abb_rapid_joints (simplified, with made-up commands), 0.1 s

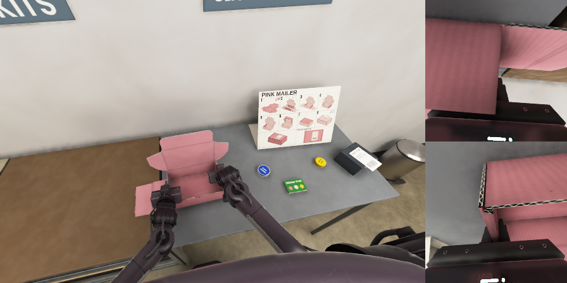R joints -1 8 -25 88 11 -53 14, 525 -122 34, 55 2 -84, -3 100 1, 9. L joints -4 17 -46 87 37 -23 21, 511 104 53, 86 0 -51, 0 100 -1, 2. Torso joints 915. Base. Head -12 50. Camera 126 -16 771, 62 -13 -77, -20 -98 0
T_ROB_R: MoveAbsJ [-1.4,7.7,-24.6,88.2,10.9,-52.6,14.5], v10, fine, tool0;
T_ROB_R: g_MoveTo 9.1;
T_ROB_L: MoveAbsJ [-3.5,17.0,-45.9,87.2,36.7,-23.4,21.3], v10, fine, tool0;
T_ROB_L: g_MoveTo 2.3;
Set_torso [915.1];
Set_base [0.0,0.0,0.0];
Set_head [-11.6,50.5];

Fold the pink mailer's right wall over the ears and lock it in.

T_ROB_R: MoveAbsJ [-0.9,7.7,-25.4,87.6,11.7,-52.7,14.3], v40, fine, tool0;
T_ROB_R: g_MoveTo 0.0;
T_ROB_L: MoveAbsJ [-3.4,16.7,-46.1,85.3,36.8,-21.9,21.8], v80, fine, tool0;
T_ROB_L: g_MoveTo 0.0;
Set_base [-0.1,0.0,0.0];
